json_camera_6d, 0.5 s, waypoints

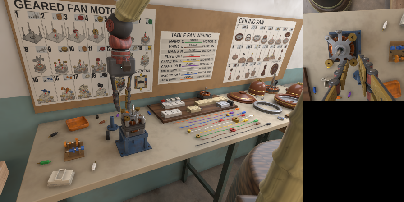R -112 13 645, -4 91 40, -91 13 -39, 24. Camera 459, 4 -91 -41
{"arm": {"position": [-0.112, 0.013, 0.645], "rotation": [0.409, 0.383, -0.828, -0.912, 0.134, -0.389], "gripper": 0.024}}

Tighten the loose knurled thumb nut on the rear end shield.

{"arm": {"position": [-0.113, 0.013, 0.645], "rotation": [0.999, 0.035, 0.009, -0.006, 0.402, -0.916], "gripper": 0.024}}
